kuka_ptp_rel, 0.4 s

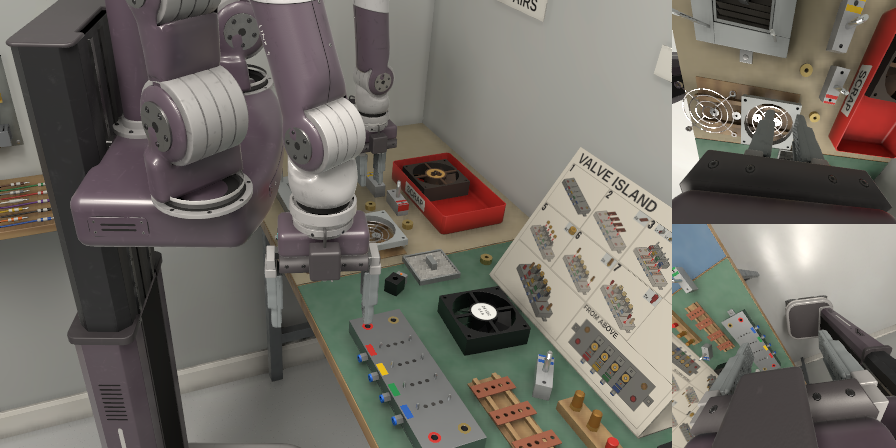R joints 45 -7 33 131 0 23 41, 217 -344 299, 0 0 -100, -100 -6 0, 94. L joints 23 18 65 91 5 5 -98, 316 294 121, 2 0 -100, 94 33 1, 28. Torso joints 911. Base. Camera 216 -926 799, 2 84 -55, 100 -1 2

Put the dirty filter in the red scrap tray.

R: PTP_REL {A1 0.06, A2 0.00, A3 0.01, A4 0.01, A5 0.04, A6 -0.02, A7 -0.10}
L: PTP_REL {A1 21.37, A2 -2.75, A3 2.15, A4 4.32, A5 0.38, A6 -3.70, A7 -21.72}
